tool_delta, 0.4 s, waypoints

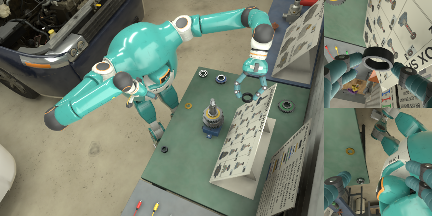R -234 834 692, 13 89 43, -90 -8 44, 72, tips 0 -45 146, 12 44 147, -12 45 146. L 192 807 602, -26 79 -55, 96 13 -26, 41, tips 0 26 147, 12 -28 149, -12 -37 146. Base. Camera 1907, -15 80 58, 98 19 0

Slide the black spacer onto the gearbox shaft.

R500500500500500500501t500500500i500500500m500500500 L548367543516501516485t500494499i500513497m500500500 B500500500
